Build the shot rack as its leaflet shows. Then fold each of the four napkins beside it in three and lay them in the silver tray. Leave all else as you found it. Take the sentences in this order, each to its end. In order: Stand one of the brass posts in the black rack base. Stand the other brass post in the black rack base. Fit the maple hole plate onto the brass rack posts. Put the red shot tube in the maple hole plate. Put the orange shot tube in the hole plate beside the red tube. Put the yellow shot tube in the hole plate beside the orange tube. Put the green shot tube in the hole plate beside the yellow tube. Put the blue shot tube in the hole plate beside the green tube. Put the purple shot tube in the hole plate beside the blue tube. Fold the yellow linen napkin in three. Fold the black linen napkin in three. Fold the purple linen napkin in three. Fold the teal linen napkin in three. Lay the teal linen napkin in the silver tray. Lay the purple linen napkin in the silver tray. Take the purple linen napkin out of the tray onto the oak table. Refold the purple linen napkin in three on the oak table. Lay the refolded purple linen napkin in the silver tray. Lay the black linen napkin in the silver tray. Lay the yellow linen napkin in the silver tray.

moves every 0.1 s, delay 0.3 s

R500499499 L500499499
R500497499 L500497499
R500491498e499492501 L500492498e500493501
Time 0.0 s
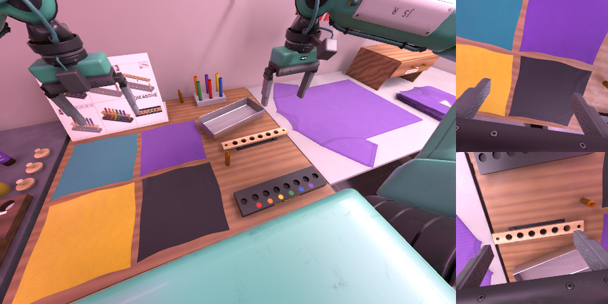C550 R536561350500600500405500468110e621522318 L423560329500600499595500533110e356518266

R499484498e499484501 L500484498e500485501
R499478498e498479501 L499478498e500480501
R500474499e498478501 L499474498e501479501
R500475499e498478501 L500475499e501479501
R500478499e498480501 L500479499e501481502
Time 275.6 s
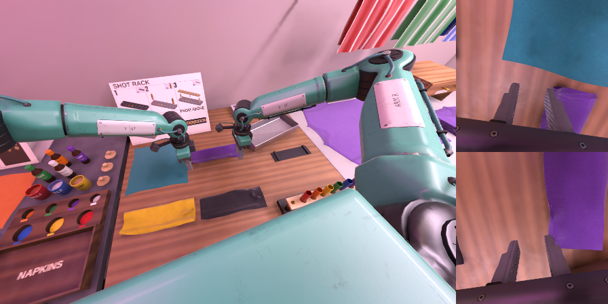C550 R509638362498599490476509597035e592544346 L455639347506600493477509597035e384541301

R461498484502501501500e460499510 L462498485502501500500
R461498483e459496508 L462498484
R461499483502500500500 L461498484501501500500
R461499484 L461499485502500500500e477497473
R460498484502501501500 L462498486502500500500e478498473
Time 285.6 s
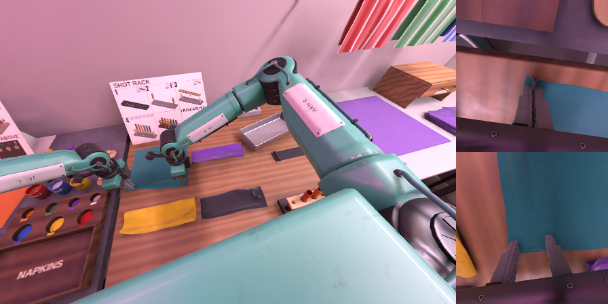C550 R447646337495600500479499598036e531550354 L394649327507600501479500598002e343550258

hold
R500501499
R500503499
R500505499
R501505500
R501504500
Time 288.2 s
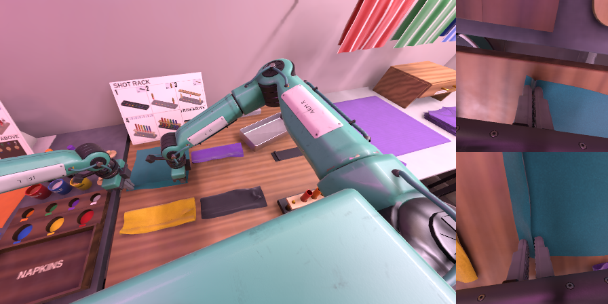C550 R446649337495600500479499598009e530551354 L394649327507600501479500598002e343550258

hold
hold
R502502500499500500505
hold
hold
hold
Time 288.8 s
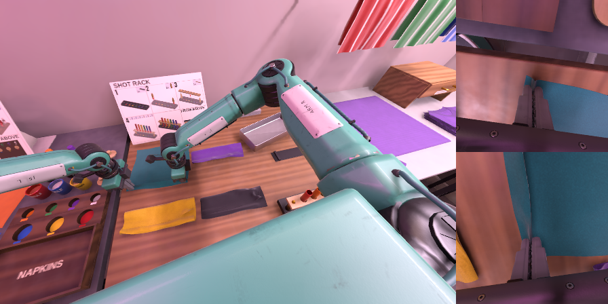C550 R446649336495600500479499598002e530551354 L394649327507600501479500598002e343550258

hold
R501500500499500500500 L501500499499500499500
R501497500498500499500 L500497499498500499500
R501493500496500499500 L500493500496500499500
R501489501495501499500 L501489502495501499500
R501487503493501499500 L502487503493501499500
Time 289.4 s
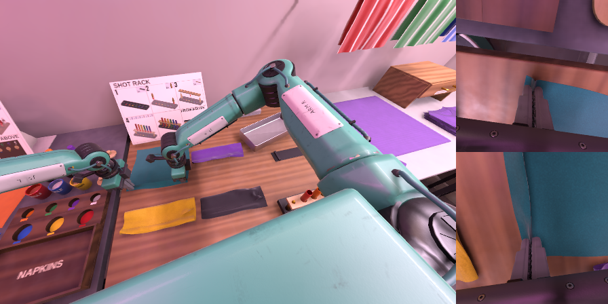C550 R446649336495600498479501598002e531551354 L394649327507600500479501598002e343550258

R501486505492501499500e504501501 L501486505492501499500
R500487507492501499500 L500486508492501499500
R499488509492501499500 L499487509492501499500
R499490509492501498500 L499489510492501499500
R499491511492501498500 L499491512492501498500
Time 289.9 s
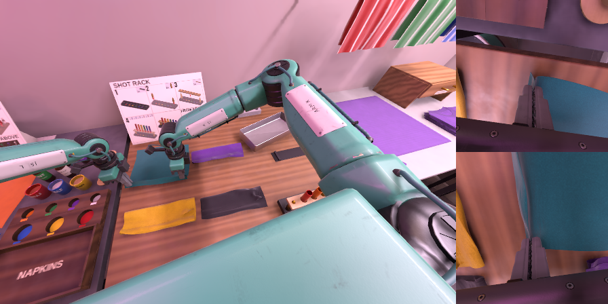C550 R446643338497599486481513597002e533552354 L394644328509599488481513597002e345549261

R499493512492501499500 L499493513492501498500
R499495513492501499500 L499495513493501499500
R499498513493500498500 L498497513493501499500
R498499513493500498500 L498498514492501499500
R498501513492501499500 L498501514492501499500
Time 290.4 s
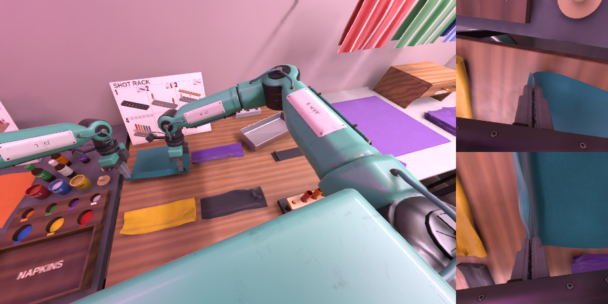C550 R446638344499596471483528595002e534555354 L393639335512596473483528594002e350548270

R499504512492501499500 L499504514492501499500
R499506512492501499500 L499506513492501499500
R499507511493501498500 L499507511493501499500
R499508509494501498500 L499507509494501499500
R499508506494501499500 L499507507494501499500
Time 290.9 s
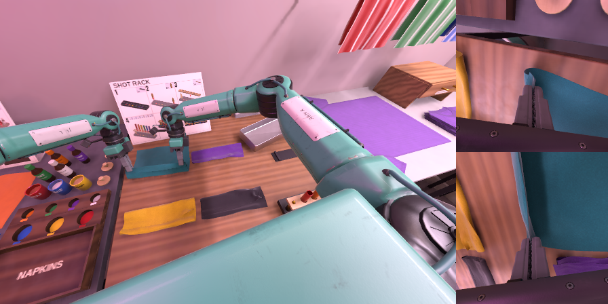C550 R444639351501590457485543589002e531561353 L392640343514590459486543589002e359553281

R501506504496501500500 L500506504496501500500
R501504502497500500500 L501504502497500500500
hold
L500499499500500500500
hold
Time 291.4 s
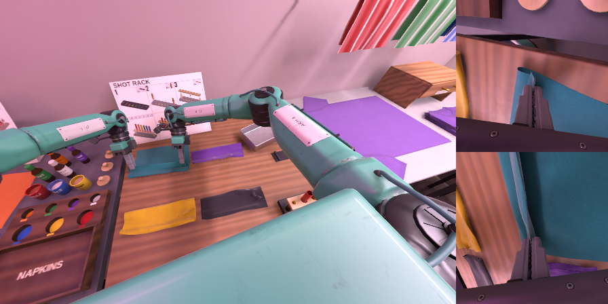C550 R444644355502585448488552584002e527568351 L391644347514585450488552585002e367559289

L501499499
hold
R501499499501500500540 L501499499500500500540
R501498499503500500540 L501498499503500500540
R501497499506500501540 L501497499506500501540
R501496499510500502520 L501496499511500502525
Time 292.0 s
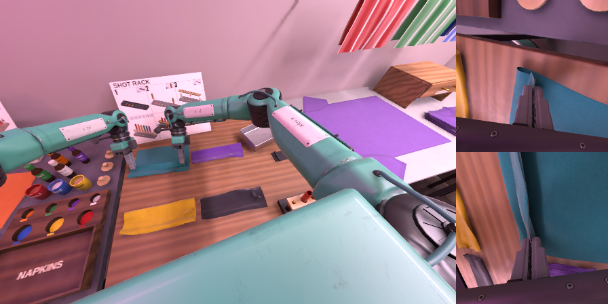C550 R444644356502585447488553584002e526569351 L391644347514585449488553584002e368560290

R502495498514500503500 L501495499514500503500
R502495498516500503500 L501494499516500503500e484485483
R501495499515500503500e505479502 L501494499515500502500e486484483
R501496500512501502500e502483501 L501495499512500502500e489490486
R501496500508501501500 L501496500508500501500e493497491
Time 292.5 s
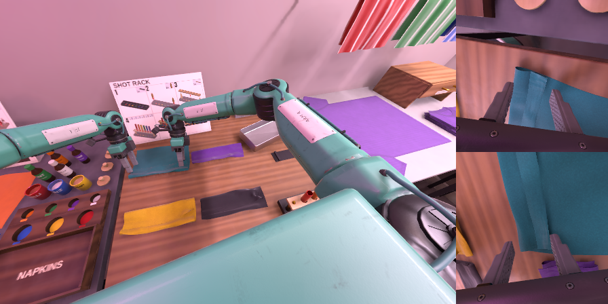C550 R444642355500593463486537592050e530564353 L391643347512593465487537592050e362556284

R501498499504500501500 L501498500504500500500
hold
hold
hold
R502500500503500500500 L500500499503500501500
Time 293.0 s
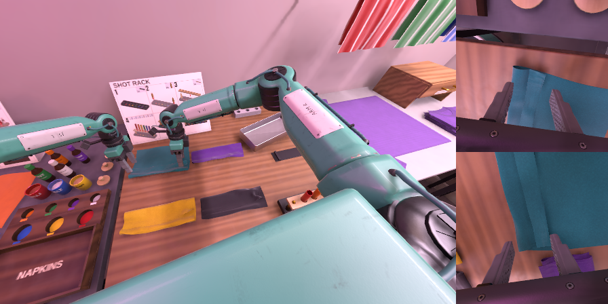C550 R444641356498598479486521597050e532555354 L391641347510598480486521597050e356550277

R503500502506500500500 L499500499506500502500
R503501503510500501500 L498500499510500504500
R504502503514500501500 L497501500514500505500
R504501504516500501500 L497501500516500505500
R504501505516500501500 L497501500516500505500
R504503505516500502500 L497503501515500504500
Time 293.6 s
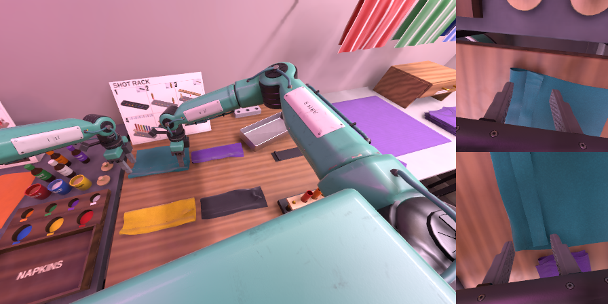C550 R444641357497599487486512598050e533553354 L390642347507599489486512598050e353549274

R504506504515500502500 L498505501514500504500
R503508502511500501500 L500507501511500503500
R501507501508500501500 L501507501508500501500
R501506504505500501500 L500506504505500501500
R500503507503500500500 L500503506e503502506
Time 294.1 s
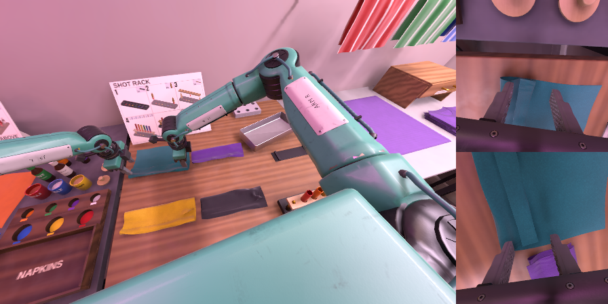C550 R446643360495598517486483597050e531545353 L388644348499598518486482597050e348547265

R500500508 L500499507502500500500e504498507
R500497507501500500500 L500496507e503498505
R501496505501500501500 L500495505e502502504
R501495503502500501500 L501495503501500501500
R501497501
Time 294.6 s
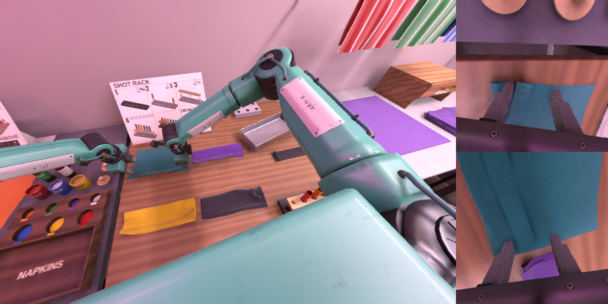C550 R446646362495597525486474596050e528545352 L388647351498596526486474595050e347549265

R501498500
R501499500
hold
hold
L501498500
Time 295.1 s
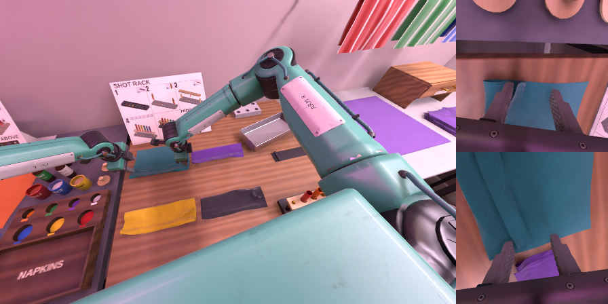C550 R446645364494596527486472595050e528544352 L388646353498596528486472595050e348549265

R500498500 L501498501
R499498502 L501497503
R499497505499500500500 L502497505
R498497507 L502497507499500500500
R498498508498500500500 L502498508498500499500
R497499507496500500500 L502499508497500499500
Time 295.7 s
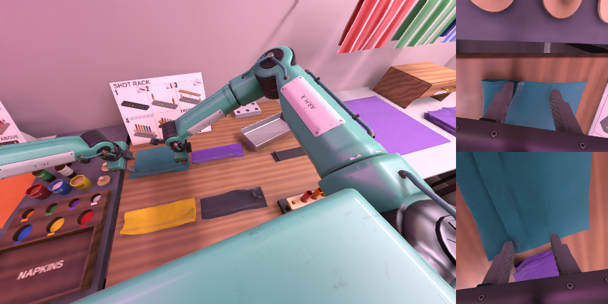C550 R445645365494596527486472595050e528544352 L387646354498596528486472595050e348549266

R497500507496500500500 L501500508496500500500
R498501508496500499500 L501500508495500500500
R499502508495500499500 L501501508494500499500
R499502507494500499500 L501502508495500499500
R499503507495500500500 L501503507495500499500
